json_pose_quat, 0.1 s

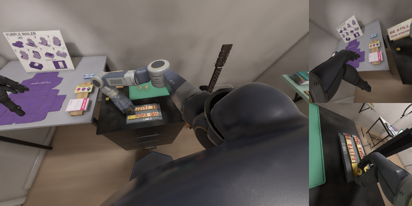R 459 -58 867, 0 0 -100, -90 -44 0, 31, tips 15 24 124, 24 70 125, 6 70 126, -10 40 66, -21 39 59. L 511 265 1141, 0 0 -100, -100 0 0, 96, tips 15 12 123, 21 -106 124, 4 -106 125, -13 -107 122, -28 -104 102. Base. Head -31 57. Camera 94 -33 1444, 47 -28 -84, -51 -86 0
{"right": {"position": [0.459, -0.058, 0.867], "rotation": [0.000, -0.848, 0.530, 0.001], "gripper": 0.031, "thumb": [0.015, 0.024, 0.124], "index": [0.024, 0.070, 0.125], "middle": [0.006, 0.070, 0.126], "ring": [-0.010, 0.040, 0.066], "little": [-0.021, 0.039, 0.059]}, "left": {"position": [0.511, 0.265, 1.141], "rotation": [0.001, 0.707, -0.707, 0.000], "gripper": 0.096, "thumb": [0.015, 0.012, 0.123], "index": [0.021, -0.106, 0.124], "middle": [0.004, -0.106, 0.125], "ring": [-0.013, -0.107, 0.122], "little": [-0.028, -0.104, 0.102]}, "base": [0.000, 0.000, 0.000], "head": [-0.534, 0.996]}

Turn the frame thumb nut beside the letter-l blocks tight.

{"right": {"position": [0.459, -0.059, 0.866], "rotation": [-0.001, -0.849, 0.528, 0.001], "index": [0.024, 0.071, 0.125], "middle": [0.007, 0.070, 0.126]}}
